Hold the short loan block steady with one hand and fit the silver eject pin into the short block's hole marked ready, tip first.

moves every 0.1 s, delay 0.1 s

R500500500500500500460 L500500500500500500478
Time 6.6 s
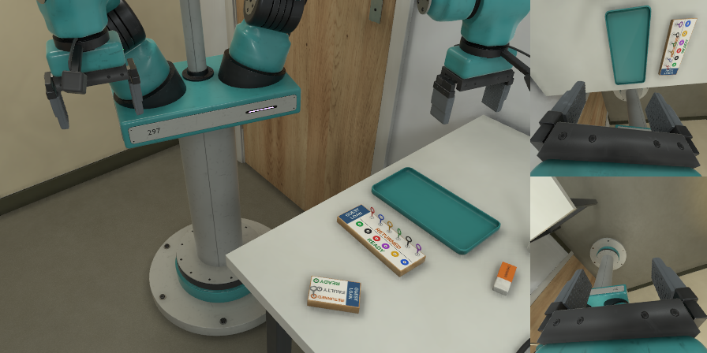C538 R438594406499600501406500466094 L583609430500600499406500466094

R504503498499498499460 L498502497500503500500
R511507496499496498460 L495505492499508501500
R518511493498494498460 L491509486498512502500
R523514491497491497460 L489511482497516502500
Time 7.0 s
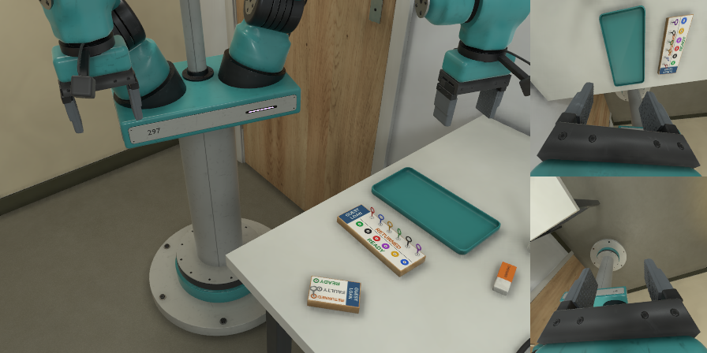C538 R441596405501600500407501462069 L581611427499600498404499474072

R525516490497490496460 L487512480497518502500
R526517489497490496500 L486513479497518502500
R526517489497490496500 L487513479497518502500
R526516490496490496500 L487513480498518503500
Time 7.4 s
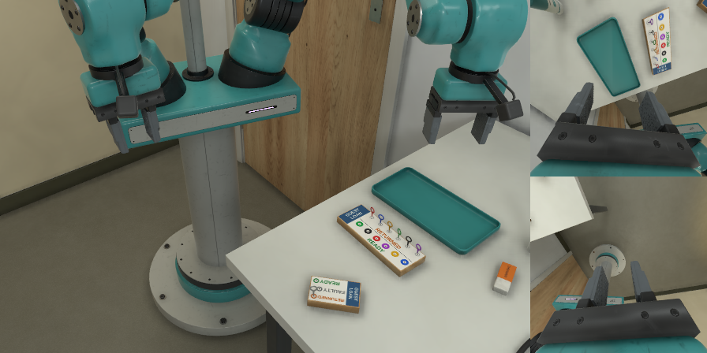C538 R452603400507600496414504449033 L575616418495600495400495500072

R526516490496490495500 L487512480498518503500
R526517490497490495500 L487513480497518502500
R526517490497490496500 L487513480497519502500
R526516490497490496500 L487512480497518502500
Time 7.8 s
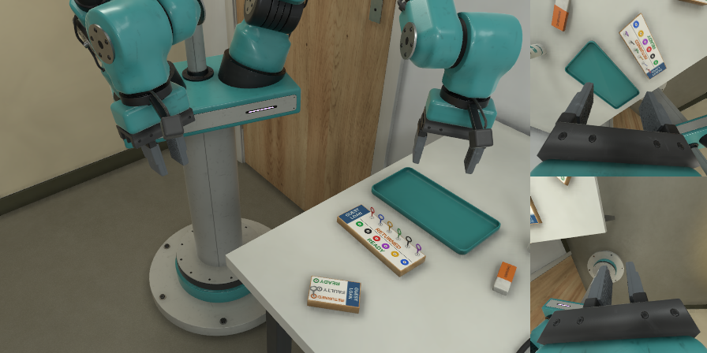C538 R463611395514599492423506436025 L569622410490599494404492529072

R526516489497491496500 L486513480497518503500
R526516490496491496500 L486513480497518503500
R526516490496490496500 L487513481497518502500
R526516490497490496500 L487512480497518502500
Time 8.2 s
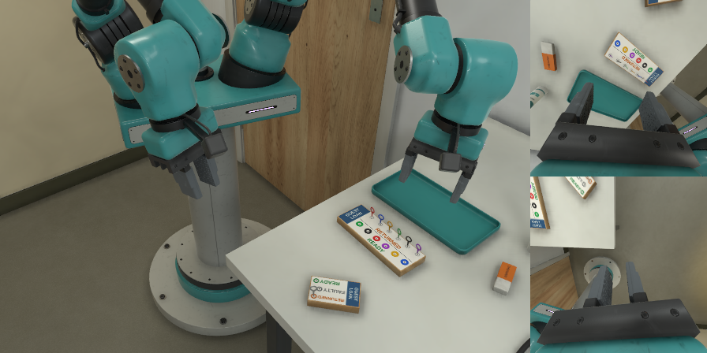C538 R475618391521597490434506425025 L563627401484599493417490554072

R526517490497490496500 L487513480497518502500
R525516490497490496500 L487513481497518503500
R525516490496490495500 L487513480497518503500
R526516490496490495500 L487512480497518502500
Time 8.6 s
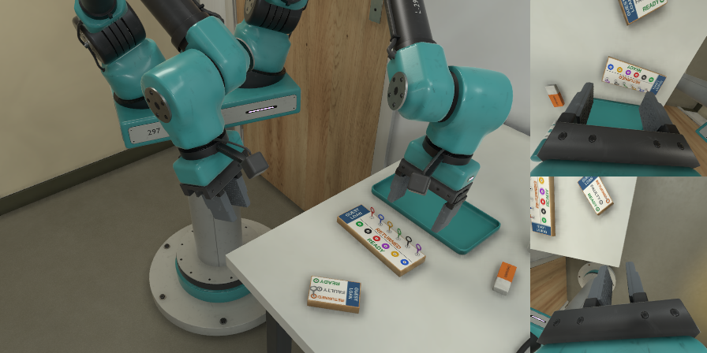C538 R486625386528595489447506415025 L557633392479598494436490576072

R526516490497490496500 L486512480497518502500
R526516490497491496500 L487513481498518502500
R526517490497491496500 L487513481498519502500
R525517491497490496500 L487513481497518503500
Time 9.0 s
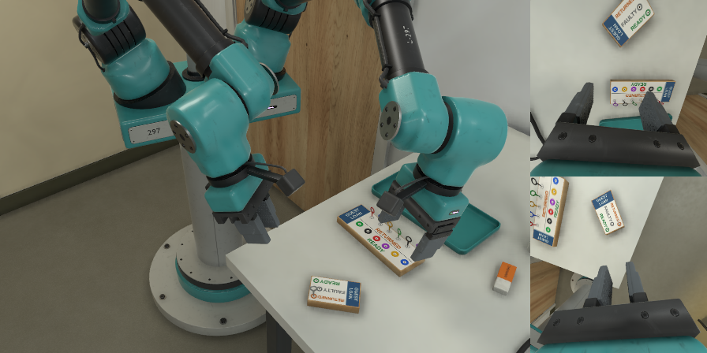C538 R498632381536593489460505408025 L551638384475597498460492591072

R526516491496490496500 L487513480497518503500
R526516490496490496500 L487513481497518502500
R523515491497491496500 L488512483497516502500
R518512493498493497500 L490509485498513502500
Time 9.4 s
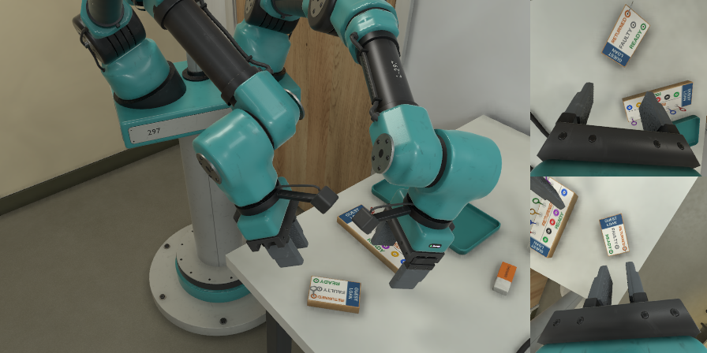C538 R509640376543590491476502403025 L545644375471596501487495599072

R513507495499495498500 L494506490499509501500
R508505497499497499500 L496505494499506501500
R504502499499499499500 L498502497
L499501498500501500500
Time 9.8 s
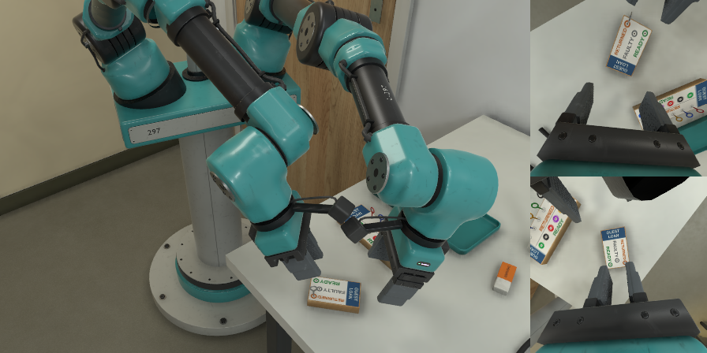C538 R514643374546589492482500402025 L543646372469595503499496600072

hold
R500500500
hold
hold
R500501499 L499501500
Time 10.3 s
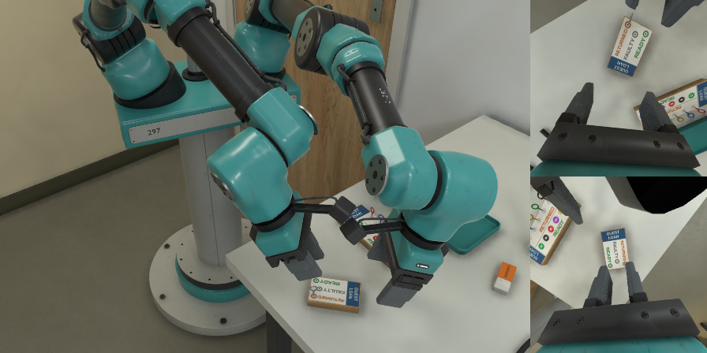C538 R514643374546588492482500402025 L542646371470595503500496600072

R502504496500498500500 L493503500499503500500
R503507494500497500500 L485507500499506501500
R505512495500496500500 L479512500499508501500
R507515496500496500500 L477517501499509501500
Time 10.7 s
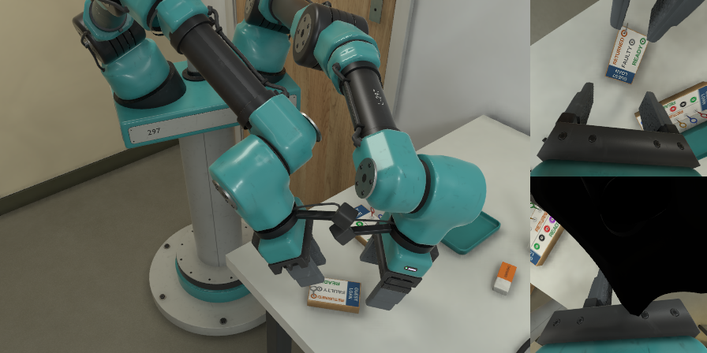C538 R515645373546588493485500401025 L538649371469595504506497600072

R508514497500496500500 L481517502498509501500
R507511498500497500500 L487515502498507501500
R504507500500498500500 L493510501499504501500
R502504500 L496507501500503501500
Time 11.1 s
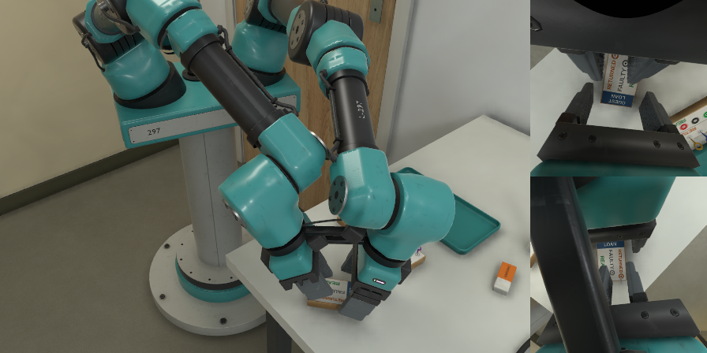C538 R518651371547588496490500400025 L531656372469595506518500598072

R501502500500499500500 L498504501
L499502500
hold
hold
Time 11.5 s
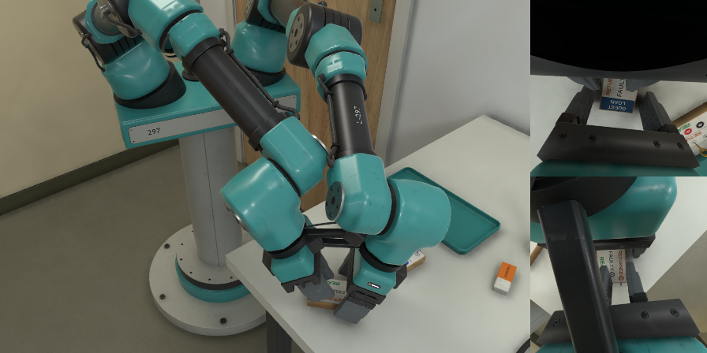C538 R518651371547588496492500400025 L530657373468595507520500598072

hold
L500500500500500500468
hold
hold
hold
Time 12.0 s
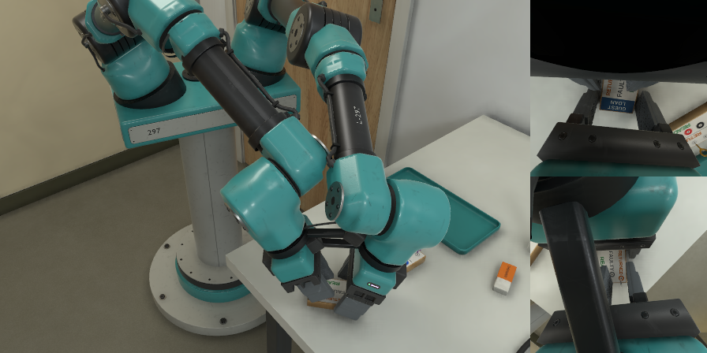C538 R518651371547588496492500400025 L530657372468595507520500598054

hold
hold
R501500500500500500488
hold
hold
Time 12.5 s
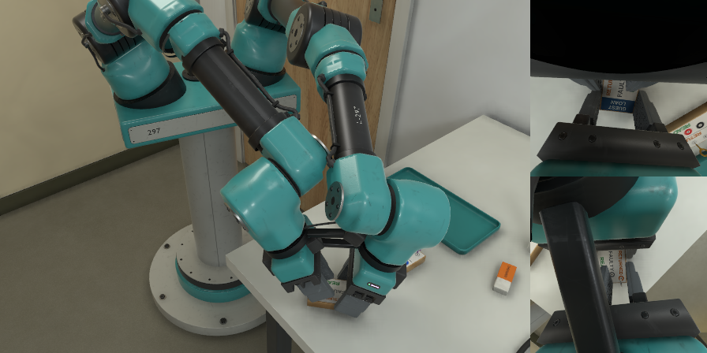C538 R518651371547588496492500400020 L530657372468595507520500598049

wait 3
R500502500
hold
R500502500
hold
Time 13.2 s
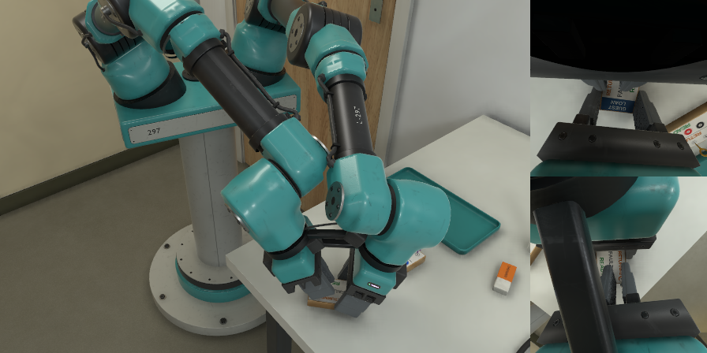C538 R519652371547588496492500400013 L530657372468595507520500598049

hold
hold
R500500500500500500497
hold
R500500500500500500497
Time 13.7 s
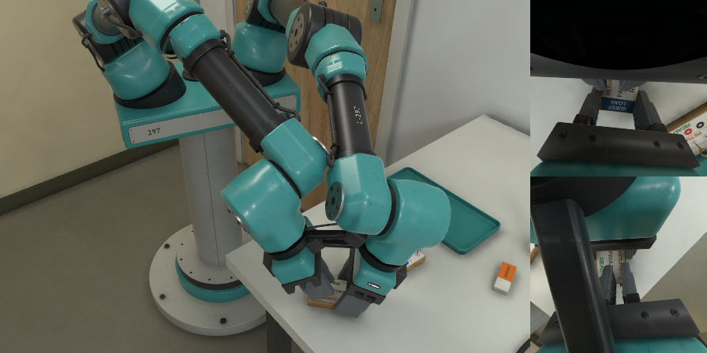C538 R519652371547588496492500400011 L530657373468595507520500598049

hold
R500500500500500500497
hold
hold
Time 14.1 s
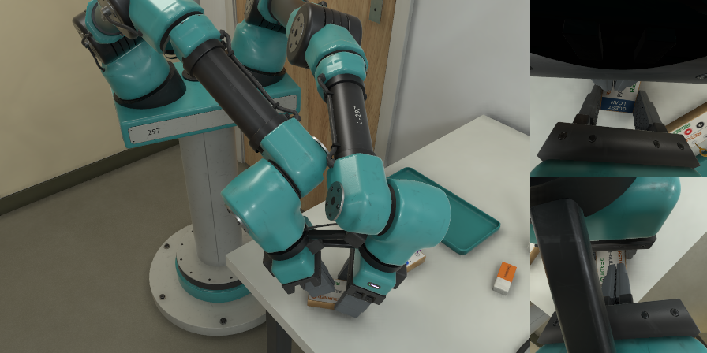C538 R519652371547588496492500400001 L530657372468595507520500598049

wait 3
R500498500
R500496500
R500493500
R500492500
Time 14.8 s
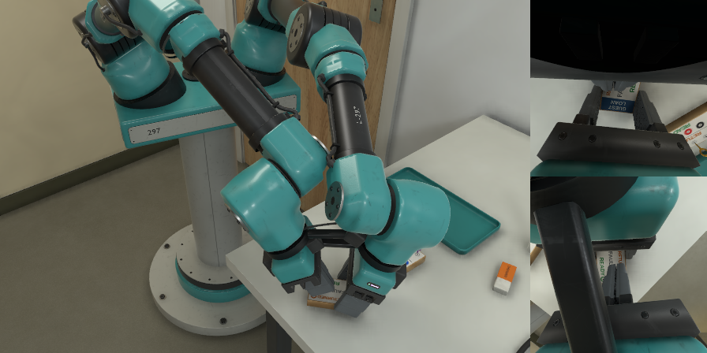C538 R518651371547588496492500400001 L530657372468595507520500598049

R500493500
R500495500
hold
hold
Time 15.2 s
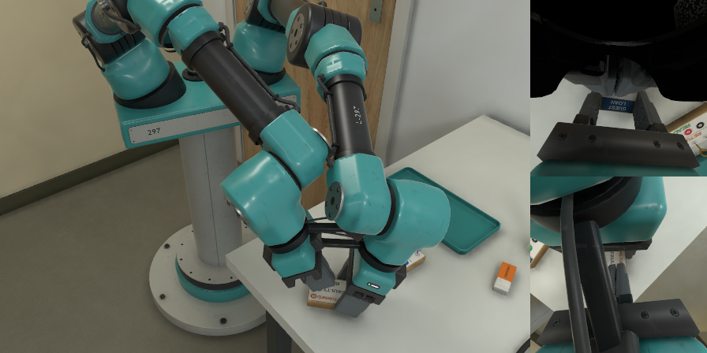C538 R519648371547588496492500400001 L530657372468595507520500598049

hold
R497499502500505500500
R495498505500511500500
R495498508500514499500
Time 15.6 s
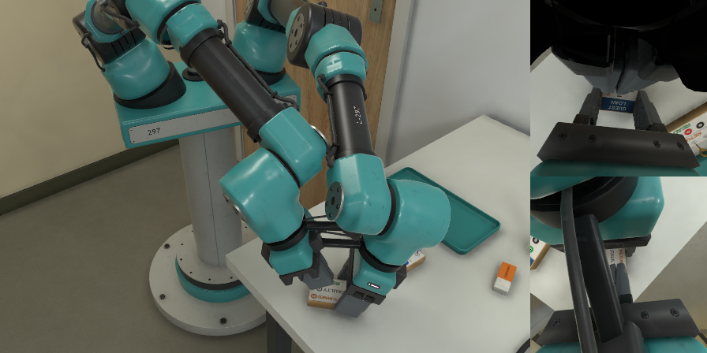C538 R518648372546588494486500401001 L530657373468595507520500598049

R496500509500516500500
R499499508500517500500
R503500508500517500500
R505501507500515500500
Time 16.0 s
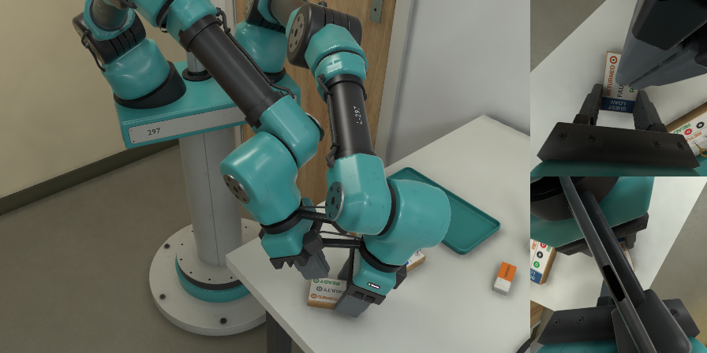C538 R517647376544588483462500407001 L530657372468595507520500598049

R507502506500512500500
R506501503500508500500
R504501501500504500500
hold
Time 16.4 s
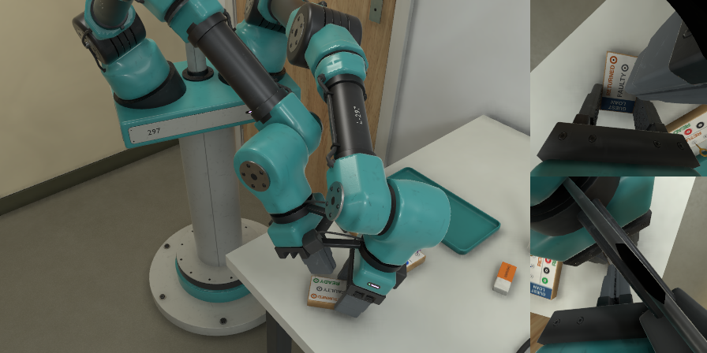C538 R519648378540588476448500415001 L530657372468595507520500598049

R501501500
hold
hold
R499500500
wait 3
R500501499
R499501498
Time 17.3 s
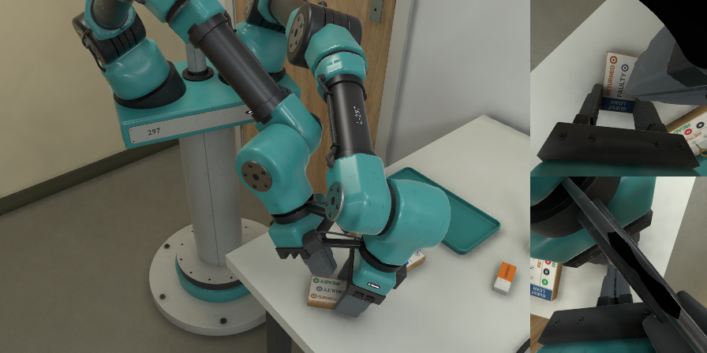C538 R519648378540588476448500415001 L530657372468595507520500598049

R499502499
hold
R500502500
R500502500
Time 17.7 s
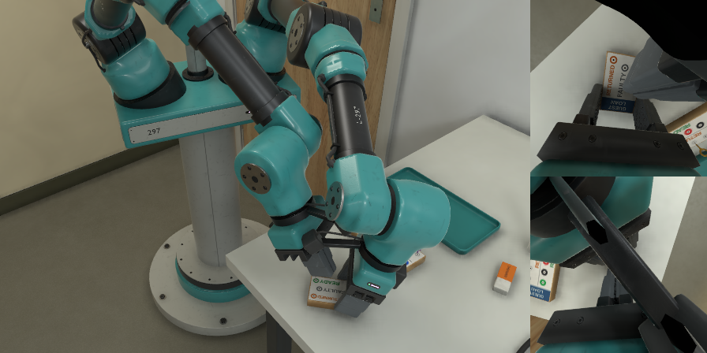C538 R519649377540588476448500415001 L530657372468595507520500598049

R500502500
R500503500
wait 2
R501502500
R501501501
R501502501
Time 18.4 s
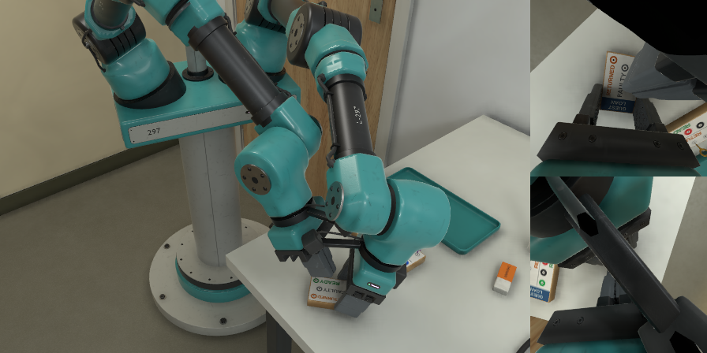C538 R519649377540589476448500415001 L530657372468595507520500598049

hold
R500502500
hold
hold
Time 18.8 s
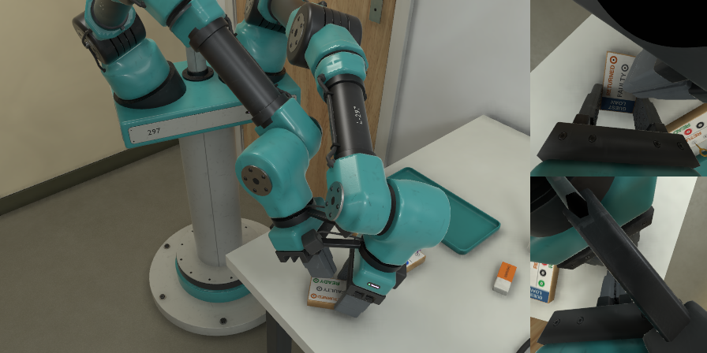C538 R519650377540588476448500415001 L530657373468595507520500598049

hold
R500502500
R500505500
R500505500
R500504500
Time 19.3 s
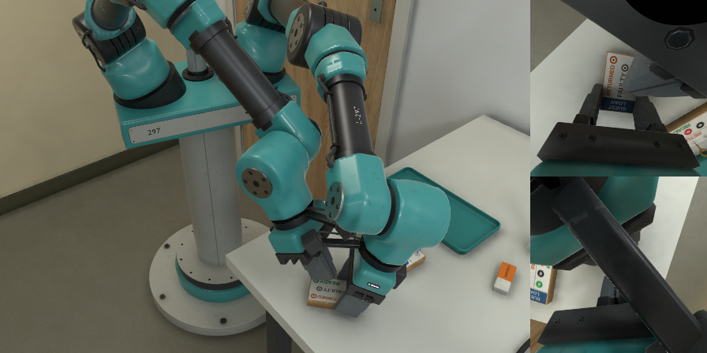C538 R519651377540588476448500415001 L530657373468595507520500598049

hold
hold
R500501500500501500515
hold
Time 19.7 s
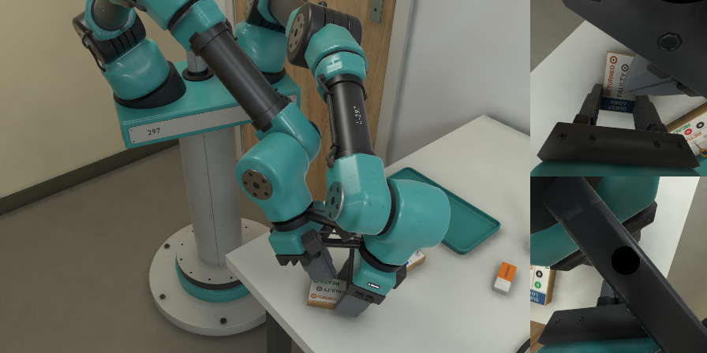C538 R519652377540588475448500415001 L530657373468595507520500598049

hold
hold
R500500500500500500504 L500500500500500500517
hold
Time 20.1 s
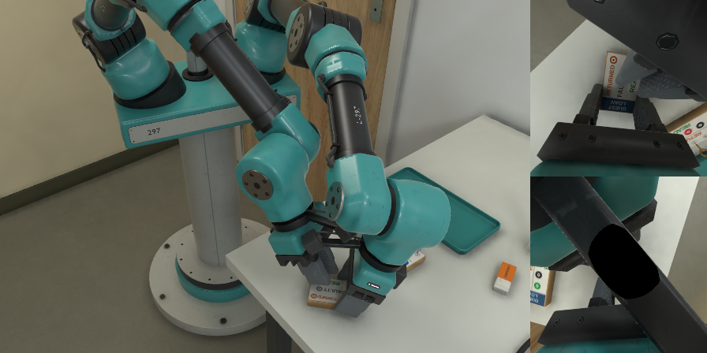C538 R519652377540588475447500415019 L530657372468594507520500598050

hold
hold
R499494500 L501495500500500500506
R498485501 L502486500
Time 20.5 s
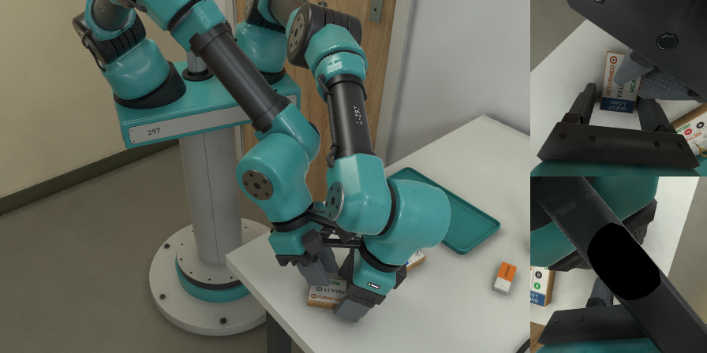C538 R519652377540588475447500415020 L530657373468594507520500598070

R493477502 L505478502
R485474504 L509474507
R478472505 L511471512
R474473506 L513471516
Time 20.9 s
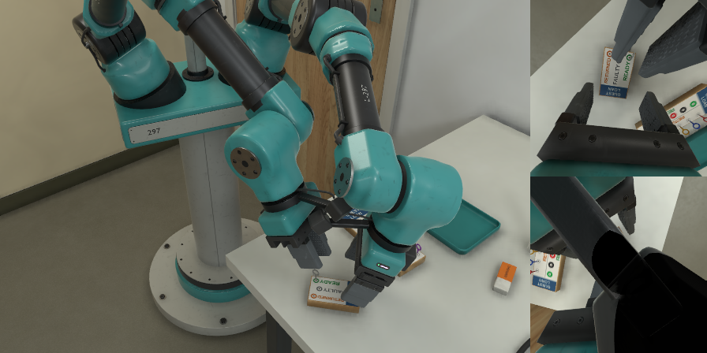C538 R515642379540588475447500415020 L533647375468595506520500598072

R477477506 L512477516
R483483505 L509482512
R489490503 L505489507
hold
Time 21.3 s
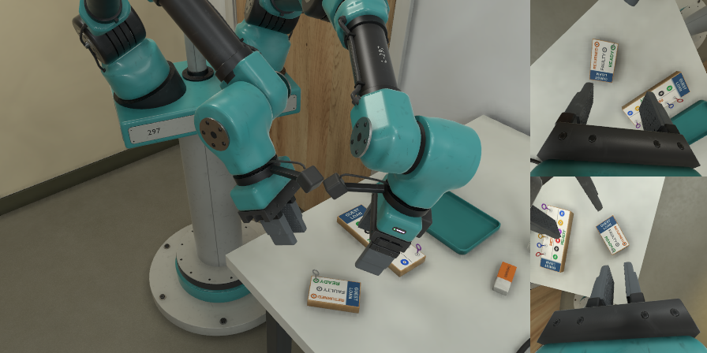C538 R506633381540588475447500415020 L537638380468595506520500598072

L501500501
hold
hold
hold
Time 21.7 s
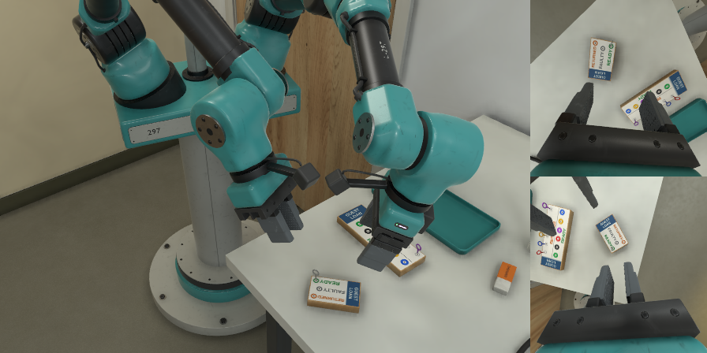C538 R505632381540588475447500415020 L538637381468594507520500598072

hold
hold
hold
hold
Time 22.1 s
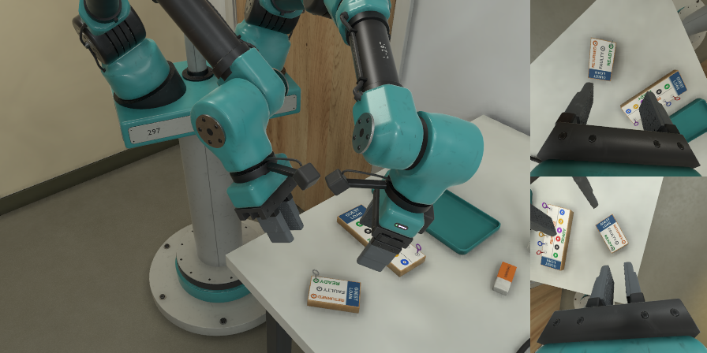C538 R505632381540588475447500415020 L538637381468594507520500598072

hold
hold
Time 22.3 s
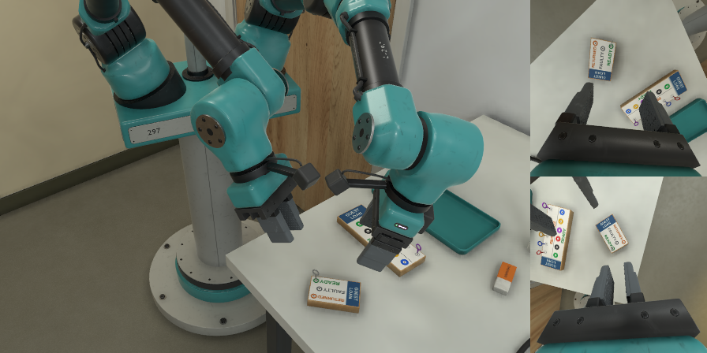C538 R505632381540588475447500415020 L538637381468594507520500598072

hold
hold
hold
hold
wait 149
done
